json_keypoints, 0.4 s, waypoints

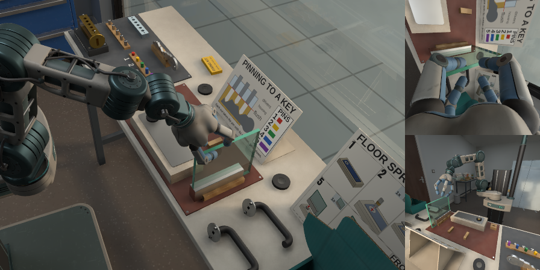R 545 -289 218, 57 7 -82, 66 -63 41, 44, tips 0 -31 157, 31 0 158, 0 31 158, -31 0 158. Base. Camera 192 -873 984, 32 59 -74, 91 -41 7
{"arm": {"points": [476.8, -297.1, 316.0, 524.5, -269.0, 204.9, 566.3, -309.3, 230.9], "thumb": [0.0, -31.4, 157.3], "index": [31.0, 0.0, 157.6], "middle": [0.0, 31.3, 157.7], "ring": [-31.1, 0.0, 157.6]}, "base": [0.0, 0.0, 0.000]}

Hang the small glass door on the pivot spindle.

{"arm": {"points": [514.7, -292.6, 263.6, 562.2, -264.5, 152.5, 604.0, -304.9, 178.3], "thumb": [0.0, -32.1, 157.8], "middle": [0.0, 31.2, 157.7], "ring": [-31.5, 0.0, 157.9]}}
